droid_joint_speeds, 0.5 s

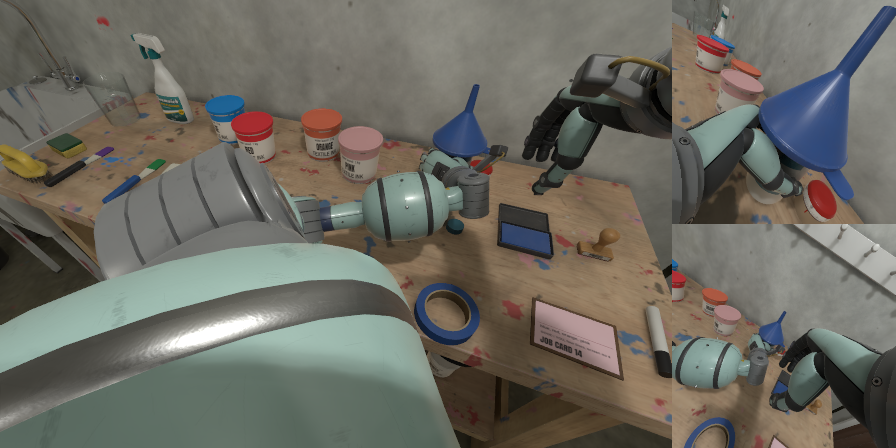R joints 105 -3 -86 94 -108 59 -124, 429 259 313, 1 15 -99, 61 78 13, 44, tips 15 17 125, 22 76 126, 4 77 125, -12 77 122. L joints 17 42 -19 102 -24 -94 152, 572 522 108, 80 40 -46, 44 -90 0, 68, tips 14 -3 125, 21 -84 125, 4 -87 125, -13 -86 122. Torso joints 478. Camera 81 74 543, 26 63 -73, 92 -40 -1

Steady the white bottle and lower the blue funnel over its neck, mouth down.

[0.00, 0.00, 0.00, 0.00, 0.00, 0.00, 0.00, 0.54, 0.000, 0.000, 0.000, 0.000, 0.000, 0.000, 0.000, 0.000, 0.000, 0.000, 0.000, 0.000, 0.57, -0.18, 0.02, -1.03, -0.16, 0.03, 0.16, 0.45, 0.000, 0.000, 0.000, 0.000, 0.000, 0.000, 0.000, 0.000, 0.000, 0.000, 0.000, 0.000, 0.000]
